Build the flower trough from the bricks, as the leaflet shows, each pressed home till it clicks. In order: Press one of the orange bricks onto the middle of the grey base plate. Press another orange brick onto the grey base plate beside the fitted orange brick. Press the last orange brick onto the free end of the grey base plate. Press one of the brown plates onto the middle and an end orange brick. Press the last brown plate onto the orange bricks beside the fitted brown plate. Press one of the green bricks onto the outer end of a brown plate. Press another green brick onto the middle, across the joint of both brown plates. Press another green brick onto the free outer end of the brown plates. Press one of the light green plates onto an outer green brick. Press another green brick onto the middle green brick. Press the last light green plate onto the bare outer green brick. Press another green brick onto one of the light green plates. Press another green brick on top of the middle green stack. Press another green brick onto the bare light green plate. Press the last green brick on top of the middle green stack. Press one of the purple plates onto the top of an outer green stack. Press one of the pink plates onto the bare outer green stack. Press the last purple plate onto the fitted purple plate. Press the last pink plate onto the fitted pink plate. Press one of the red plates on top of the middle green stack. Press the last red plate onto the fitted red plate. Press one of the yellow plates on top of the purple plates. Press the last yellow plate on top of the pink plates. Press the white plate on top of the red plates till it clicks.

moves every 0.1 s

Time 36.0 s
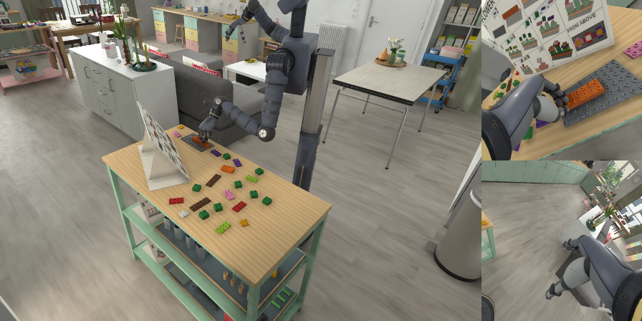C535 R495606732500600500408500539096t515488623i521606624m504606625r487607622l472604602e555599782 L456712606498600500568501573004t515463624i524444625m506444625r490460566l478461560e538682577

L502514501
L503519502i500498501
L503522502m500498502
L504524502i501496502
L505525503t500499500i501495502m500495503
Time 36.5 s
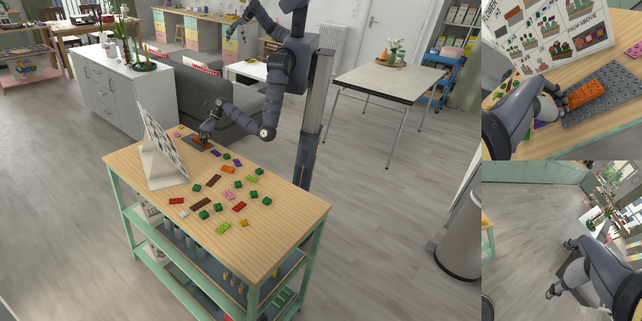C535 R496606732499600500408500538096t515488623i521606624m504606625r487607622l472604602e555599782 L456713605495600498568505573002t515464624i523447624m506445622r490460566l478461560e538682577

L505523503t500494498i500497501m500497502r500500499l501500499
L504517502t501492498i500499500m500499502r500500497l501499498
L502510501l501500497
L501502500r500500497
L501494499r500499498l500500498
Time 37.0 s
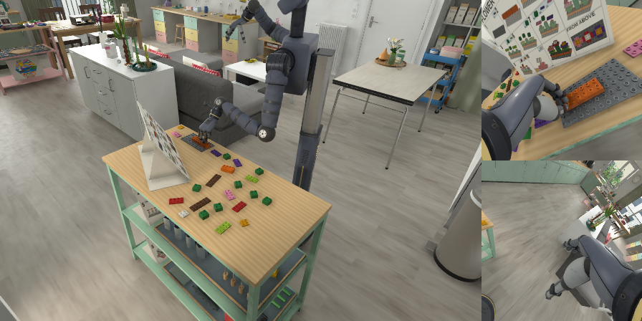C535 R495607732500600500408500539096t515488623i521606624m504606625r487607622l472604602e555599782 L456712606498600499568502573000t515458623i523445624m506443624r490460562l479461557e538683577

L501492499t500497499
L500492500i500501500m500501500r500499498l500499499
Lt499507501i501498501m500500501r500500502l500501502
L500500500
Ll500501503
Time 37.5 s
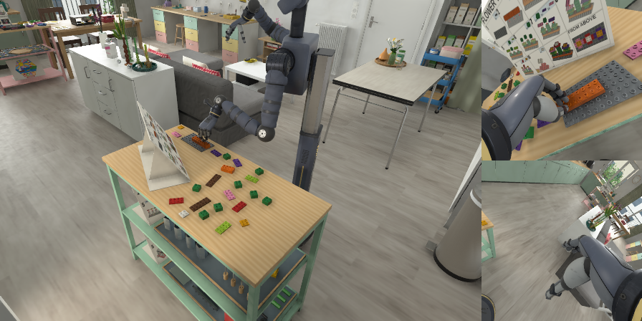C535 R495606732500600500408500539096t515488623i521606624m504606625r487607622l472604602e555599782 L456710606499600500568501573004t515462624i524444625m506444625r490459563l479462558e537683577

Lt500502501r500500502
Lr500500502
Ll500499501
Lt500502500i500498500m500498500
L500497500t500510500i500489500m500489500
L500493500t500518500i500482500m500481500
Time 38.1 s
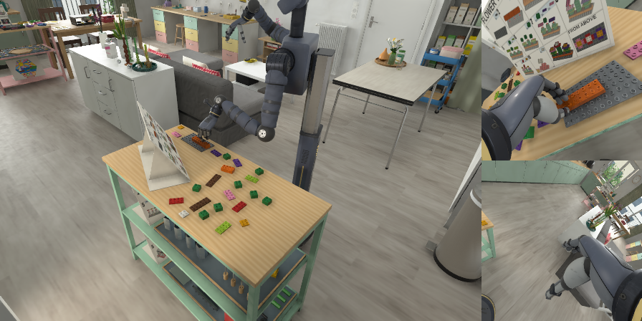C535 R495606732500600500408500539096t515488623i521606624m504606625r487607622l472604602e555599782 L456710606499600500568501573017t515469625i524437625m506437625r490459565l478461560e537682577

L505490493t500518500i500482500m500482500r500500501
L512490484500499500500
L520493474500497499500
L525495466500496499500
L526497460500495500500e532489473
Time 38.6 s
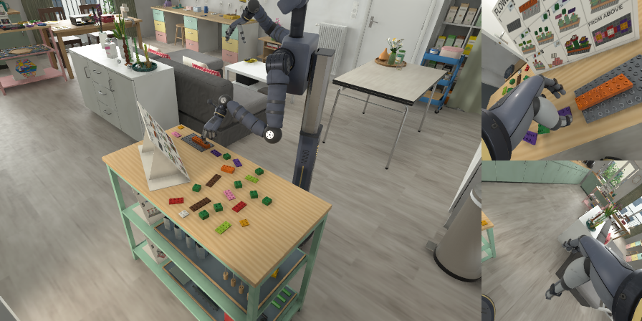C535 R495606732500600500408500538096t515488623i521606624m504606625r487607622l472604602e555599782 L464706596499600500566500576047t514484624i524422625m506422625r490459566l478461560e545680570

L525499458500494500500e533487473
L523501457500494500500
L521501456499493500500
L520502456499493500500
L520503457500492499500
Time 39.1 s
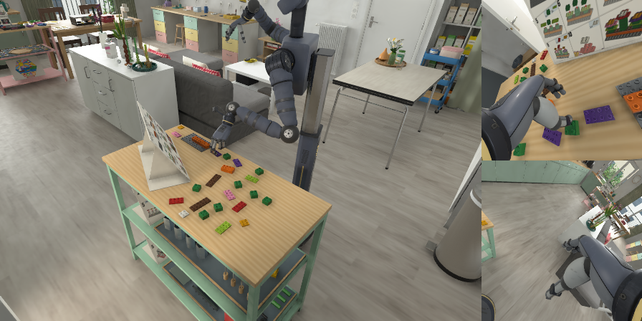C535 R495606732500600500408500539096t515488623i521606624m504606625r487607622l472604602e555599782 L478706570499600500555500584047t514484624i524422625m506422625r490459566l478461560e564673559

L521503457500491499500e530484490
L522503457500490500500e529484493
L521503461499491500500e527487496
L519503467499493500500e522490498
L513505479500495500500e514493500
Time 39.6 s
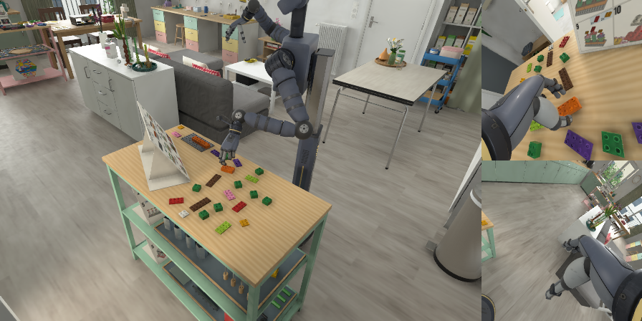C535 R495606732500600500408500539096t515488623i521606624m504606625r487607622l472604602e555599782 L489708550500600500542500591047t514484624i524422625m506422625r490459566l478461560e578665556

L506509490
L501508498
L500504500
hold
hold
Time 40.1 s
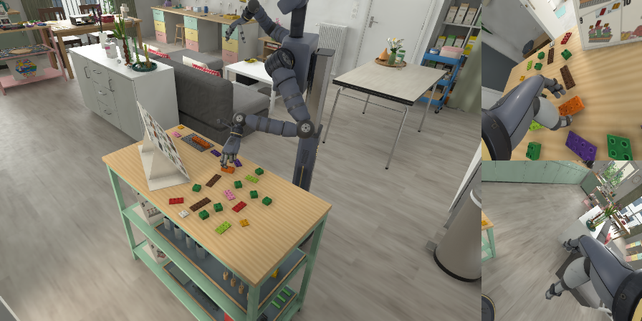C535 R495606732500600500408500538096t515488623i521606624m504606625r487607622l472604602e555599782 L490710549500600500540500591047t514484624i524422625m506422625r490459566l478461560e580665557

L500505500
L499510500
L499513500
L500514500499500500500
L500512500
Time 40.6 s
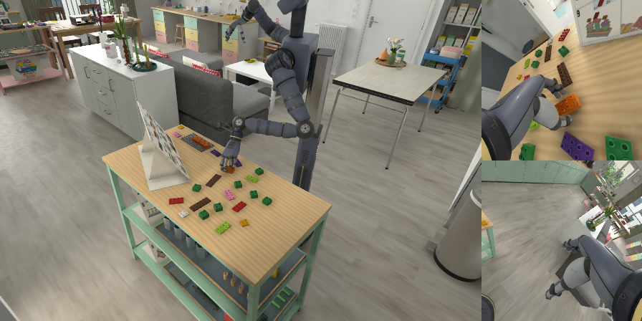C535 R495606732500600500408500539096t515488623i521606624m504606625r487607622l472604602e555599782 L490716549500600499541501591047t514484624i524422625m506422625r490459566l478461560e580666558

L500508500
hold
L500501500
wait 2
Lt501494500i500504500m500504500
Lt501493500i500505500
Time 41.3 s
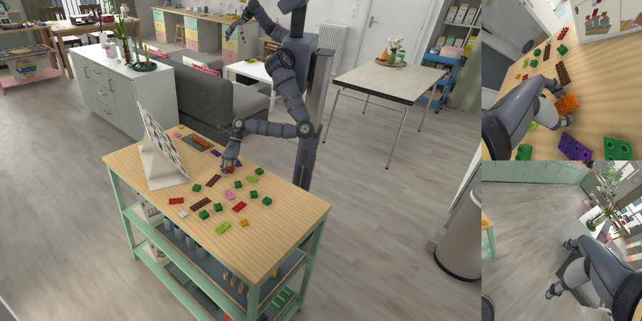C535 R495606732500600500408500539096t515488623i521606624m504606625r487607622l472604602e555599782 L490718549500600499541501591045t515483624i524423625m506423625r490459566l478461560e580666559

Lm500504500
Lt500495500i500504500m500504500
Lt500496500i500504500m500504500
Lt500496500i500504500m500504500
Lt500496500i500504500m500504500
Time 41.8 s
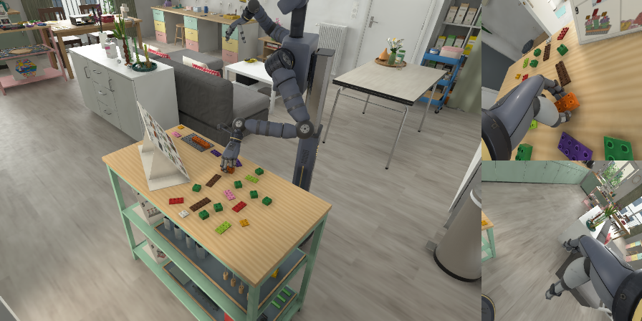C535 R495606732500600500408500539096t515488623i521606624m504606625r487607622l472604602e555599782 L490718549500600499541501591031t515475625i524429625m506429625r490459566l478461560e580666559

Lt500501500i500504500m500504500
Lt500495499i499502500m500501500r500500499
Lt501485496i499505499m500505498r500500497l501500498
Lt502475492i499508497m500508496
Lt502476492i499511497m500510496r500500497l501500497
Lt502476493i498512497m500512496r500500497
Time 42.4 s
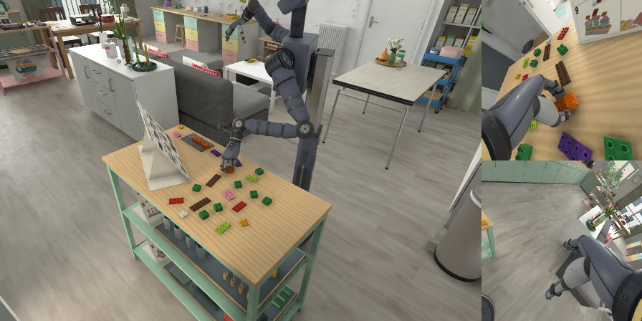C535 R495606732500600500408500539096t515488623i521606624m504606625r487607622l472604602e555599782 L490718549500600499541501591026t515472624i524431625m506431625r491460563l479461557e580666559

Lt502477493i498513497l500500498
Lr499500497l500500498
Ll500500498
Li499512497r500500497l500499498
L500498500
L500491500r500499498l500499498
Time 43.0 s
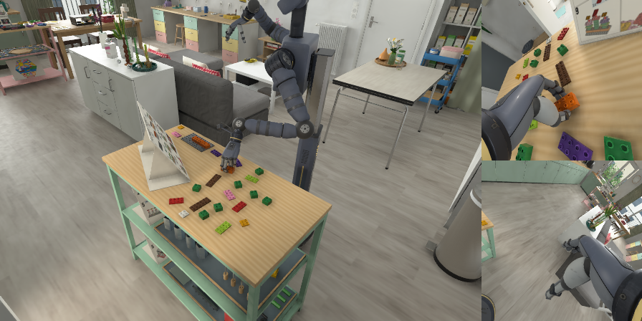C535 R495606732500600500408500539096t515488623i521606624m504606625r487607622l472604602e555599782 L490717549500600499541501591026t515473624i524432625m507431625r490460558l479460553e580666559

L498484503500501499500
L488482513500505499500e486500491
L477484525500510500500r500499499l500499499e476503490
L469487534500513500500e468508493
L465489539501515500500e462510496
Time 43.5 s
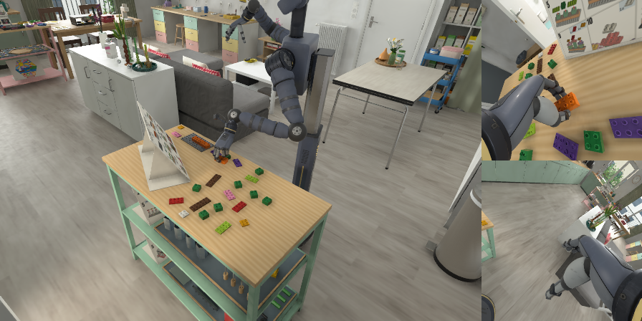C535 R495606732500600500408500539096t515488623i521606624m504606625r487607622l472604602e555599782 L479709560500600499554501584026t515473624i524432625m507431625r490458557l478458551e571668555

L464491542501515500500r499499499e459511500
L466493543500514500500e457511504
L467494543500511500500e457512509
L467495543501509500500
L468496544501507500500
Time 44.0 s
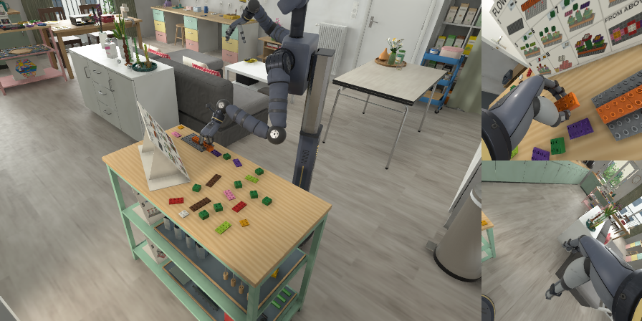C535 R495606732500600500408500539096t515488623i521606624m504606625r487607622l472604602e555599782 L460705583500600500571500570026t515472624i524432625m507431625r489458556l478458551e548674559

L469496545500506500500
L470497546500504500500
L471498547
L472498547501500500500e462506537
L472499547501499500500e464503539
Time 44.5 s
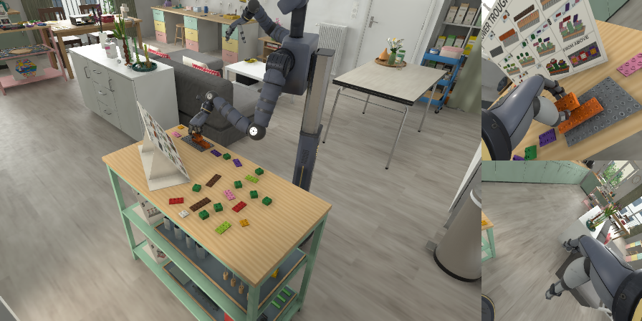C535 R495606732500600500408500539096t515488623i521606624m504606625r487607622l472604602e555599782 L445704605501600499574500567026t515472624i524432625m507431625r489458556l478458551e525680576

L472502547501497501500e468501543
L474505546501497501500e472499543
L478512538500498500500
L483519528500498500500
L491520514
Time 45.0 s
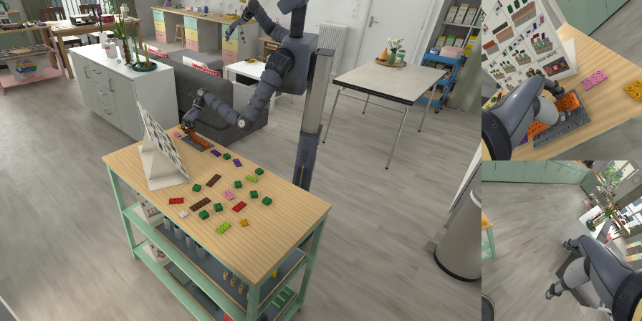C535 R495606732500600500408500539096t515488623i521606624m504606625r487607622l472604602e555599782 L431710628501600500571500571026t515472624i524432625m507431625r489458556l478458551e511679596

L498516504
L501509499
Lt503477493m499512496
hold
hold
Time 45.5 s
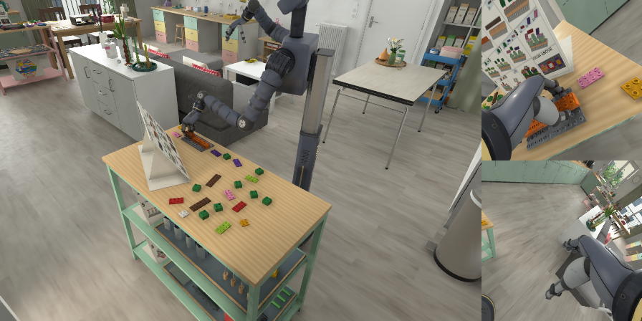C535 R495606732500600500408500538096t515488623i521606624m504606625r487607622l472604602e555599782 L431714628501600500571500571026t516473624i524432625m506432625r489458556l478458551e512680597

L502501498500499502500
L503502496499499503500
L503502497
hold
hold
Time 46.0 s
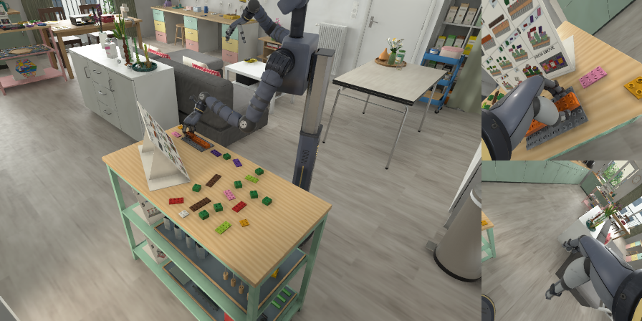C535 R495606732500600500408500539096t515488623i521606624m504606625r487607622l472604602e555599782 L432714627498600499570502571026t516473624i524432625m506432625r489458556l478458551e514680596

hold
L500500499
L500501499500501500500
L500502499
L501502499
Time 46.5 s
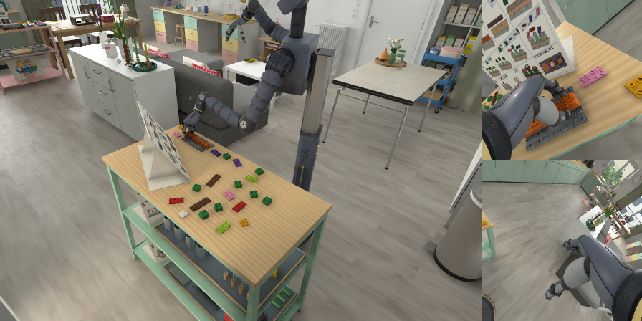C535 R495606732500600500408500539096t515488623i521606624m504606625r487607622l472604602e555599782 L432715626498600499571502571026t516473624i524432625m506432625r489458556l478458551e514680596

hold
L500501501
hold
L499501501
L499501500
L500501500
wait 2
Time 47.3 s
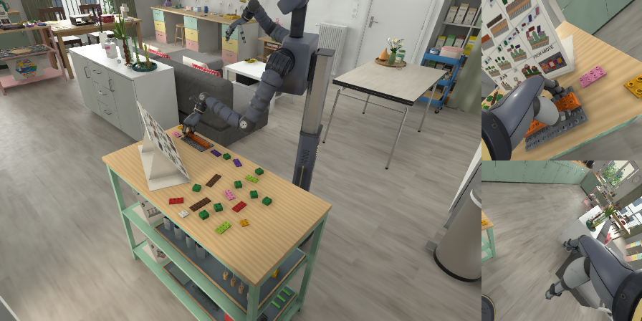C535 R495606732500600500408500538096t515488623i521606624m504606625r487607622l472604602e555599782 L432715627498600499571502571026t516473624i524432625m506432625r489458556l478458551e514680596

Lt501488497i499506499m500506498
L500500499t500499500i500501500m500501500
L500497499t500501500i500499500m500499500
L500493500t500502500i500497500m500497500
L500487500t500503500i500496500m500496500
L500484500t500508500i500493500m500493500r500501502l500500501
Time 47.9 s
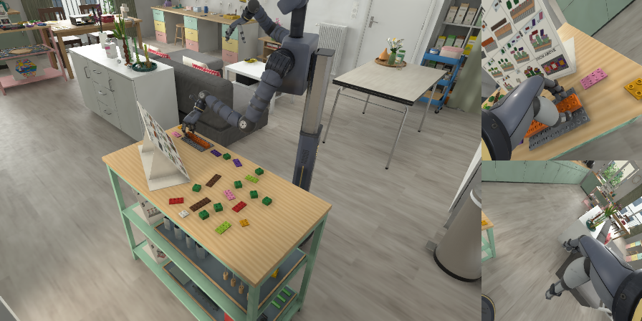C535 R495606732500600500408500539096t515488623i521606624m504606625r487607622l472604602e555599782 L432711626498600499571502571034t516477625i524427626m506428625r489458556l478458551e514680596

L500489500i500495500m500495500r501503503l500500503
Lr500501506l500501504
Lr500501504l501503504
Ll501502504
Lt499494500i500505500m500504500r500500505l501501504
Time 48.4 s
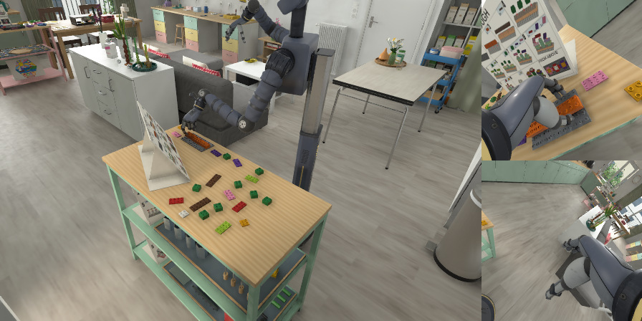C535 R495606732500600500408500539096t515488623i521606624m504606625r487607622l472604602e555599782 L432709626498600499571502571044t516483625i524423626m506424625r490460562l478461557e513680596

L501499501t499487500i500513500m500512500
L502499501t500487500i500513500m500512500
L502499502t500488500i500514500m500512500
L502500502t500495500i500507500m500505500
L502501502t500495500i499506500m500505500
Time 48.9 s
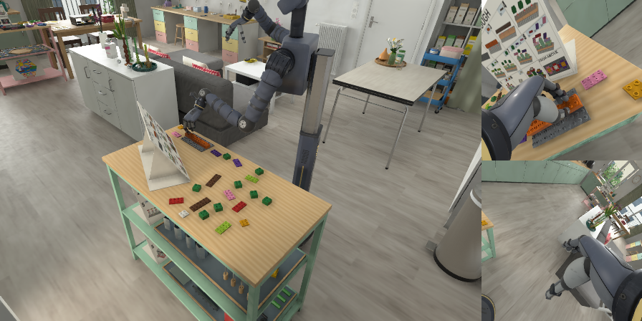C535 R495606732500600500408500539096t515488623i521606624m504606625r487607622l472604602e555599782 L432709627498600499571502571012t515467625i524441626m506439625r490460566l479461560e513680596

L502502501t500498499i499503499m500502499
L501504501t501491497i499506498m500505498r500500498l500500499
L501506502t500497499i500501499m500501499r500500499l501500500
L502509502t500492498i500503499m500503499r500500498l500500499
L502511501t501488496i499505498m499505498r500500497l500500497
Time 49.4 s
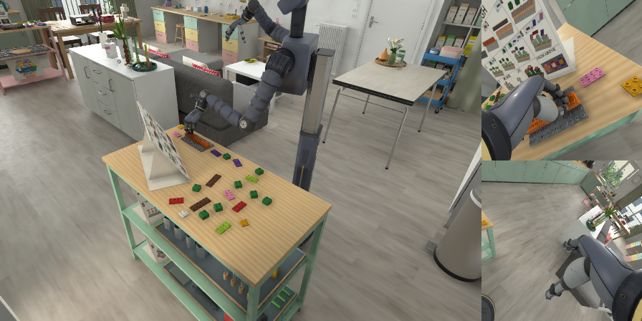C535 R495606732500600500408500539096t515488623i521606624m504606625r487607622l472604602e555599782 L433712628498600499571502571001t515460623i523446624m506444623r490460565l479461559e514681597

L502514501t502485494i498507497m499506498l501500497
L504519501t501494498i499504499m500502500r500500497e503501498
L504523501r500500497l501499498
L504526501l500500498
L505526502r500500497l500500498
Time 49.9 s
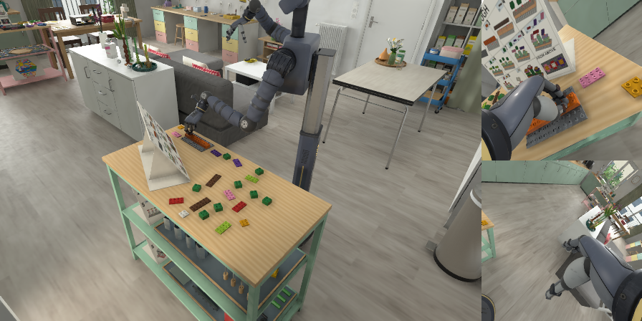C535 R496606732499600500408500538096t515488623i521606624m504606625r487607622l472604602e555599782 L433713628494600498570505571000t515456622i523448624m506446622r490460560l479460555e514680596

L505525502t501496498m500501501l500500498
L504519502r500499497l500499498
L503511501l500499498
L502502501t502494498i499504499m500502501
L501495500t502493498m500503500r500499499l500499499
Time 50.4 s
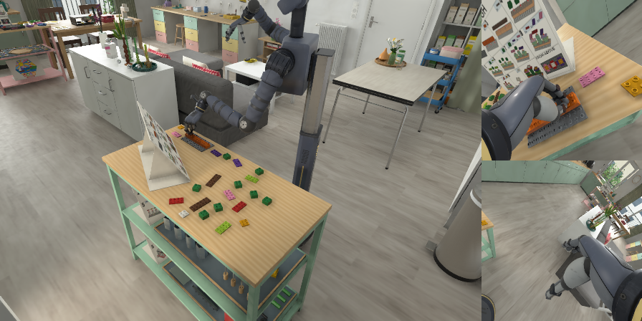C535 R495607732500600500408500539096t515488623i521606624m504606625r487607622l472604602e555599782 L433713628497600499571503571000t515456621i523447624m506446623r490459557l478459552e514681596

L501492500t501495499m500501500
L501492500t501496499r500498499
L501495500t500508503i501496501m500497502r500501507l501502506
L500500500
hold
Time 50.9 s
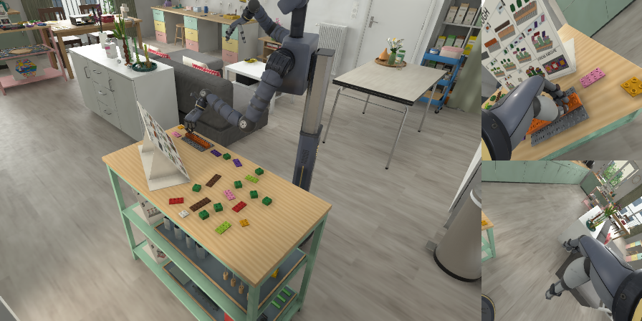C535 R495606732500600500408500539096t515488623i521606624m504606625r487607622l472604602e555599782 L433710628498600499571502571003t515462624i524444625m506444625r490460563l479461557e514680596

hold
Lr500500502l500500502
hold
Lt500501500i500499500m500499500r500500502l500500502
L500497500t500509500i500490500m500490501
L500492499t500518500i500482500m500482500
L501488491t500519500i500481500m500481500
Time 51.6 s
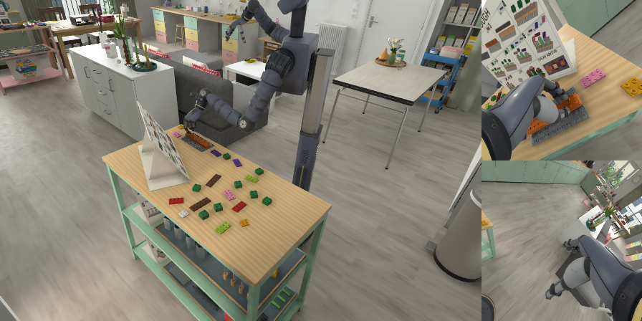C535 R495606732500600500408500539096t515488623i521606624m504606625r487607622l472604602e555599782 L433709628498600499571502571023t515472625i524434625m506434625r490460566l479461560e513680596

L504486480500499500500
L508488466500497500500
L510491454500495500500
L511494448500493499500
L512496447500492499500e516498467
